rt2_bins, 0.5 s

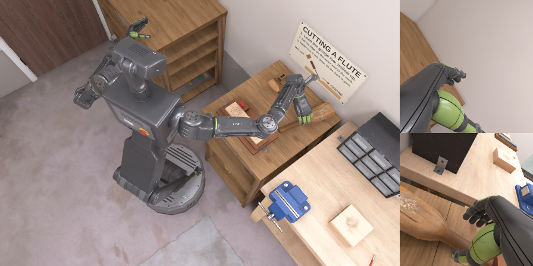R 499 -593 952, 12 -7 -99, -53 -85 0, 57, tips 15 11 125, 21 82 125, 4 83 125, -13 83 122, -28 85 109. L 458 343 1097, 71 -71 5, -70 -71 -10, 96, tips 15 12 123, 21 -106 124, 4 -106 125, -13 -107 122, -28 -104 102. Base. Camera -367 -550 2278, 34 24 -91, 53 -84 -2

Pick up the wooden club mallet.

0 127 126 125 129 128 124 105 128 128 128 128 128 128 128 128 128 128 128 128 128 128 128 128 128 128 128 128 128 0 128 128 128 128 128 128 128 128 128 128 128 128 128 128 128 128 128 128
